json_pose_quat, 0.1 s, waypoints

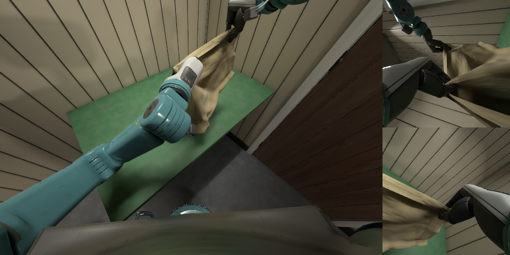R 626 -165 383, 35 4 -94, 87 35 34, 0, tips 16 37 125, 16 52 126, 6 45 62. L 504 -4 331, 85 23 -47, -49 65 -58, 1, tips 19 -36 124, 20 -53 126, 7 -50 126. Base. Head -4 54. Camera 142 -5 551, 58 -4 -81, -7 -100 0
{"right": {"position": [0.626, -0.165, 0.383], "rotation": [0.133, 0.558, 0.810, 0.119], "gripper": 0.000, "thumb": [0.016, 0.037, 0.125], "index": [0.016, 0.052, 0.126], "middle": [0.006, 0.045, 0.062]}, "left": {"position": [0.504, -0.004, 0.331], "rotation": [0.502, -0.401, 0.758, -0.114], "gripper": 0.001, "thumb": [0.019, -0.036, 0.124], "index": [0.020, -0.053, 0.126], "middle": [0.007, -0.050, 0.126]}, "base": [0.000, 0.000, 0.000], "head": [-0.067, 0.950]}

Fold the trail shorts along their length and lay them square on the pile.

{"right": {"rotation": [0.133, 0.558, 0.810, 0.121], "thumb": [0.020, 0.071, 0.108], "index": [0.024, 0.019, 0.107], "middle": [0.006, 0.045, 0.063]}, "left": {"position": [0.504, -0.005, 0.331], "rotation": [0.501, -0.400, 0.759, -0.114], "gripper": 0.000, "thumb": [0.019, -0.068, 0.109], "index": [0.019, -0.032, 0.115], "middle": [0.005, -0.039, 0.119]}, "base": [0.000, 0.001, -0.001]}
